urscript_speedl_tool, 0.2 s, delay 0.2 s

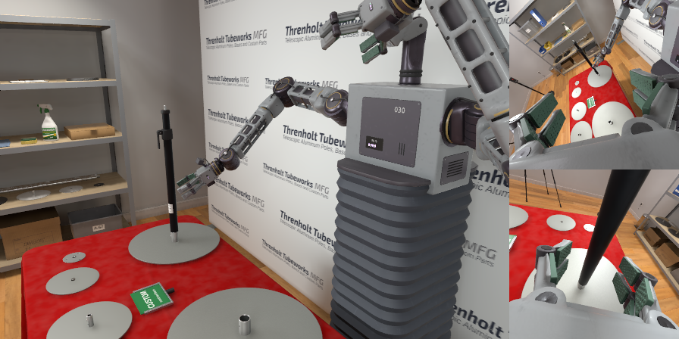R -303 499 1467, -84 50 -20, -23 0 97, 81. L 196 -32 869, -52 51 68, 85 24 47, 112. Camera 736, 0 27 96, 100 1 0

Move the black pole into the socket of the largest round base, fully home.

speedl(in_tool([0.033, 0.001, 0.063, 0.00, 0.00, 0.00]), a=5) # right
rq_move(141) # right
speedl(in_tool([0.000, 0.000, 0.000, 0.00, 0.00, 0.00]), a=5) # left
rq_move(0) # left
